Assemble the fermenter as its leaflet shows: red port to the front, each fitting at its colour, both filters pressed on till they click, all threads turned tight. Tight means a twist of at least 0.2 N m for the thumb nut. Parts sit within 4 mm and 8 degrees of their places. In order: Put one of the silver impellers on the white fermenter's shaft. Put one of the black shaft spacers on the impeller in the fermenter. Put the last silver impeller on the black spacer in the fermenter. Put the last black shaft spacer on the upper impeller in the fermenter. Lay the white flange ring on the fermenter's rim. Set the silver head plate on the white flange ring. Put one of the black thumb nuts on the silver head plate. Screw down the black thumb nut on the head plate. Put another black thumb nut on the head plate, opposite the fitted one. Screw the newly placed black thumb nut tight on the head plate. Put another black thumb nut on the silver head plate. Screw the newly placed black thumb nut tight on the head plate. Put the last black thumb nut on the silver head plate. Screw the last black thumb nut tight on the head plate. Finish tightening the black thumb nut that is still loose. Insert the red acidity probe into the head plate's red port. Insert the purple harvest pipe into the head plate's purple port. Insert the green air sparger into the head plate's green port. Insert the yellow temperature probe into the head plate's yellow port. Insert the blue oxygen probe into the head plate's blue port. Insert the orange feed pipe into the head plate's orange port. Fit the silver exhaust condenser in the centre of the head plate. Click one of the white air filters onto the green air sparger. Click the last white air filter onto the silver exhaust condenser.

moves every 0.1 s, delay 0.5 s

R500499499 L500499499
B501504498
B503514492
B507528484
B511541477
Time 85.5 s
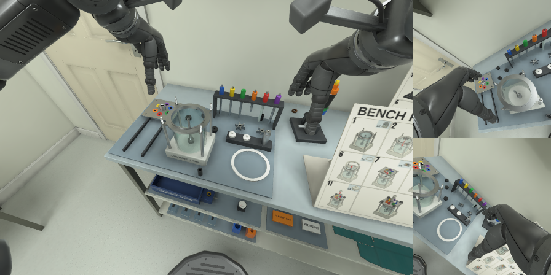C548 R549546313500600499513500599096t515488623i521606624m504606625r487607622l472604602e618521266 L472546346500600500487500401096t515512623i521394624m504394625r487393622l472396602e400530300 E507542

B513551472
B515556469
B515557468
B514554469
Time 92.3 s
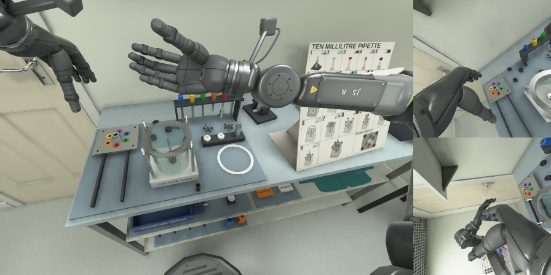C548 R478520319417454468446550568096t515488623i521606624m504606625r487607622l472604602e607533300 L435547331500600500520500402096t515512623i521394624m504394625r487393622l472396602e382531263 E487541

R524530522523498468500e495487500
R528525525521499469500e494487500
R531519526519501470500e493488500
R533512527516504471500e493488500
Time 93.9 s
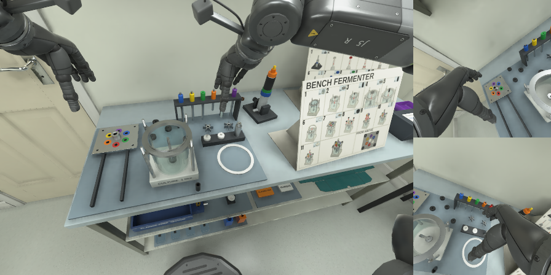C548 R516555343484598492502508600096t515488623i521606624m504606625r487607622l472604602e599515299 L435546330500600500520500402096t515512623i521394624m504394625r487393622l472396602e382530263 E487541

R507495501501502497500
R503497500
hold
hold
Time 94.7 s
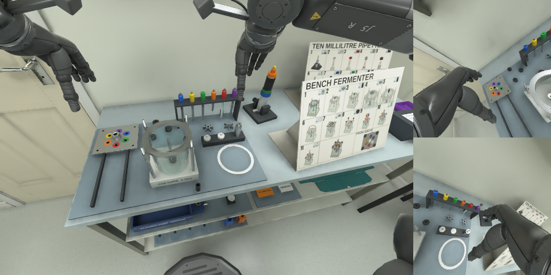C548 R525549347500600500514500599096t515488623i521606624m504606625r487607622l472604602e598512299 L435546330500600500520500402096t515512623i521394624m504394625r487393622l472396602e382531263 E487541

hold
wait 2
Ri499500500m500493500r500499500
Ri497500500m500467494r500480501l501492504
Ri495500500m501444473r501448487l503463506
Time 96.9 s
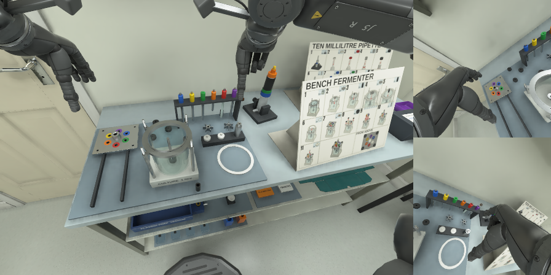C548 R526549347500600500514500599072t515488623i515605624m506543574r490540566l479538561e598512298 L435546330500600500520500402096t515512623i521394624m504394625r487393622l472396602e382531263 E487541

R508537518503511506500t500511500i500489500 L481517459500495500500t500488500i500511500m500512500r500512500l501510503
R508540519503510506500t500511500i500496500 L483517464t500487500i500511500m500512500r500512500l500514502
R507542519502510506500t500510500i500496500 L487516472499498501500t500494500i500506500m500507500r500507500l500511501
R506543519502510505500t500502500i500494500 L492513482499499500500t500489499i500505499m500502499r500505500l500507500
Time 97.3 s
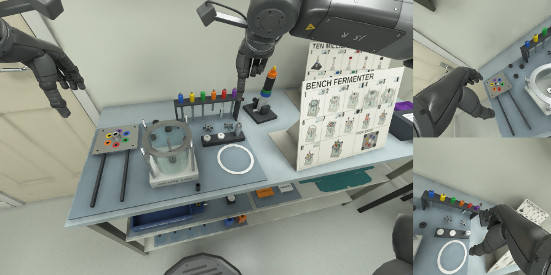C548 R527554350498600501519500598052t515499625i515588626m506543574r490540566l478539560e598514299 L431547323500600500522500403080t515501624i521406626m504405625r488405622l472403606e379531259 E487541

R504542519503510505500t501515498i502479496m500500497r500500498l501501498e496517508 Lt500501500i500502500m500502500r500502500l500501500
R503542519503509505500t500501500i500500499m500501500r500500501l500501499 Lt500497500i500504500m500504500r500503500l500503500e499498496
R501542519502508505500t500501500i500506500m500500501r500500501 Lt501489499i500507500m500504500l500503500
R501540518502508504500i499511502r500500501l500500501 Lt502471492i500516497m500508498r500502500
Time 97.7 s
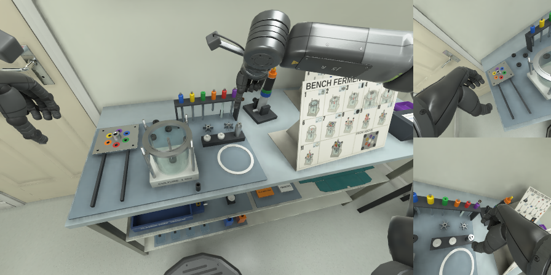C548 R530572359489599506535499594033t515513625i515578626m506543574r490540566l478539560e601524302 L423554307500600500528500404049t515485624i521421626m504421625r488421622l473418609e370537242 E487541

R500540516502508504500 Lt500499500i500501500m500501500
R499536514502507504500 Lt499510502i500495501
R498529512502505503500
R499519508502504502500
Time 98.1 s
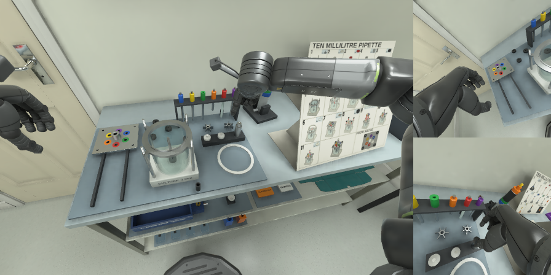C548 R531587367484598510546499589021t516520624i516569624m506544573r490540566l479539559e599529305 L422556305500600500528500404043t515482624i521425625m504424625r488424622l473421609e369538239 E487541

R500508503
hold
R501499499
hold
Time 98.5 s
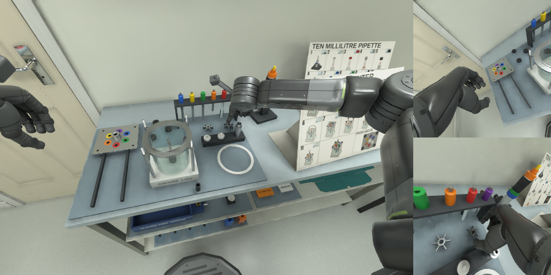C548 R531604374480597514555500583027t515517625i515576626m506543575r490540566l479539560e595539309 L422556305500600500528500404037t515478624i521427626m504426625r488425622l473423609e369538239 E487541

hold
hold
hold
L501498498
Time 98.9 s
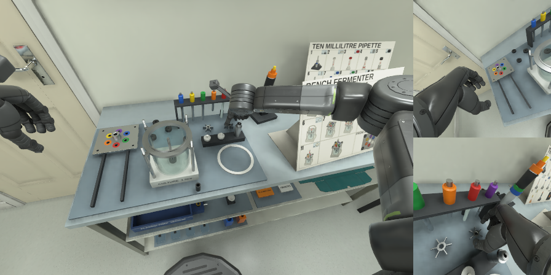C548 R530606375479597515557499582027t515517625i515576626m506543575r490540566l479539560e594540310 L422556305500600500528500404039t515480625i521426626m504426625r488425622l473423609e369538239 E487541

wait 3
R500508500t500504500i500497500
R499516500499499500500t500506500i500494500
R499520500
R499516500t500505500i500494500
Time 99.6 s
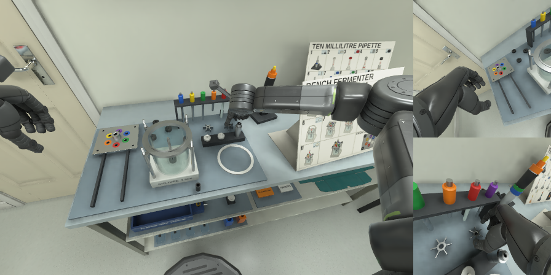C548 R530606375479597515557499582027t515517625i515576626m506543575r490540566l479539560e594541310 L422556305500600500528500404039t515480625i521426626m504426625r488425622l473423609e369537239 E487541

R500509499t500504500i500494500
Rt500504500i500494500
Rt500505500i500494500
Rt500505500i500494500
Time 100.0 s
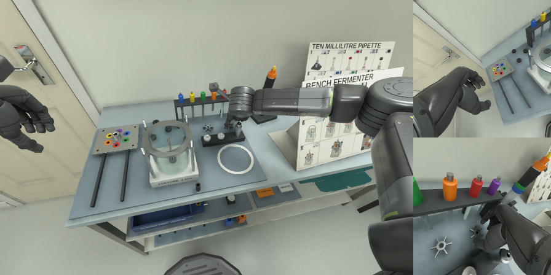C548 R530611375479597514556500583021t515522625i515572626m506543575r490540566l479539560e593543311 L422556305500600500528500404039t515480625i521426626m504426625r488425622l473423609e369537239 E487541

Rt499505500i500494500
Rt499505500i500493500
Rt500503500i500498500
Rt501505499i501494498m500500499l500500499
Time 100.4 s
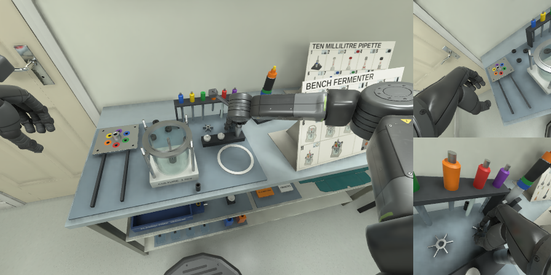C548 R530614375479597514556500583014t516526625i516566626m506543575r490540566l479539560e593544311 L422556305500600500528500404039t515480625i521426626m504426625r488425622l473423609e369537239 E487541

Rt501509497i502490496m500500497r500500497l500500498
Rt501512496i502487495l501500497
Rm500500497r500500497
R500492499t501513496i502488496m500500497r500500497l501501497
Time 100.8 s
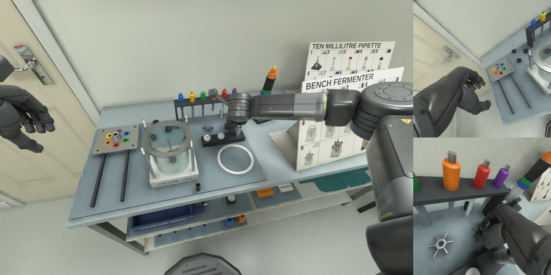C548 R530614375479597514556500583007t515530625i515561626m506543575r490540566l479539560e593544311 L422556305500600500528500404039t515480625i521426626m504426625r488425622l473423609e369537239 E487541

R500479498m500500497r500500497
R501464497m500500497r500500497l500500498
R502451495m500500497r500500497l500500498
R502445493
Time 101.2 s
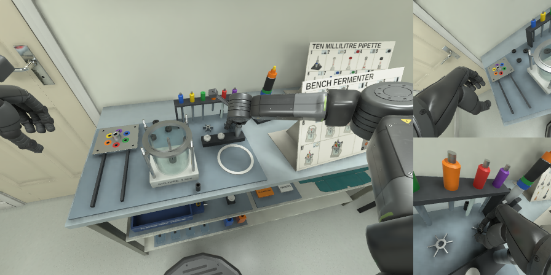C548 R530614375479597514556500583005t515531625i516559625m506544572r490540564l479539558e593544311 L422556305500600500528500404039t515480625i521426626m504426625r488425622l473423609e369537239 E487541

R501442492m500500497r500501497l500501498e506471492
R500441491
R496442488m500500497l500501498
R488447481500499500500t502512497r499501499
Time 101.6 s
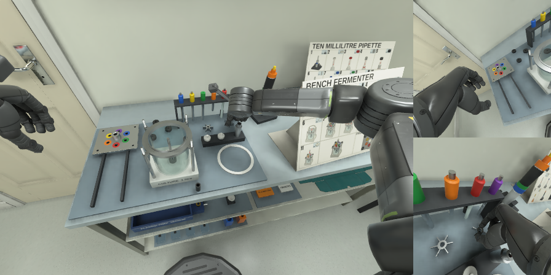C548 R530607375479597514556500583005t515532624i516559625m506544569r490540561l479540555e594541310 L422556305500600500528500404039t515480625i521426626m504426625r488425622l473423609e369537239 E487541

R478455474500498500500
R469466468500495500500m500501498r500501499l500501499
R462478465500493500500
R458488462500492500500
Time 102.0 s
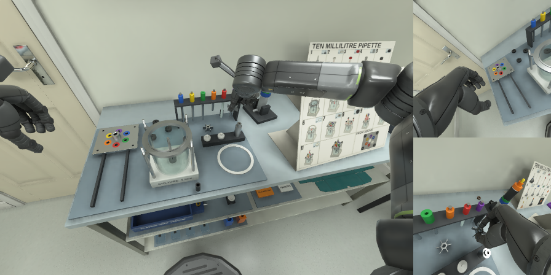C548 R530585372479597514556500583005t515532624i516559625m506544566r490541557l479541552e596531307 L422556305500600500528500404039t515480625i521426626m504426625r488425622l473423609e369537239 E487541

R456495461499493500500r499501500
R456498461499493500500e469487507
R456499461500493500500
R456500461500492500500
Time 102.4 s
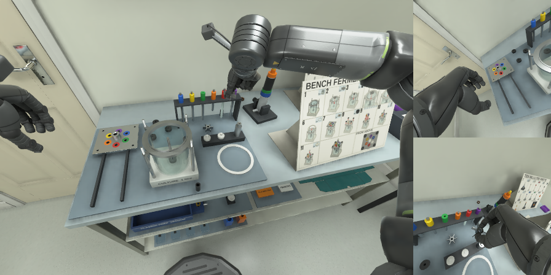C548 R522567363478597514553500585005t515532624i516559625m507544563r490542556l478542551e593522306 L422556305500600500528500404039t515480625i521426626m504426625r488425622l473423609e369537239 E487541

R457501462500491500500
R459507463499491500500
R462514466500494501500
R471521474500497501500
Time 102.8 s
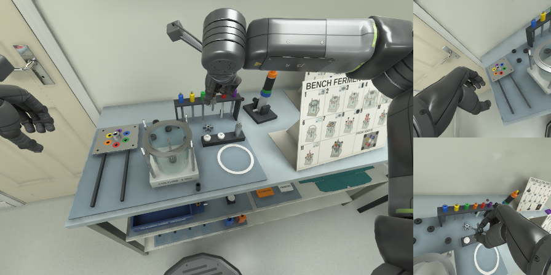C548 R502564346477597511544500590005t515532624i516559625m507545562r490543556l478542551e579516309 L422556305500600500528500404039t515480625i521426626m504426625r488425622l473423609e369537239 E487541

R483523483
R493519492
R499509497
hold
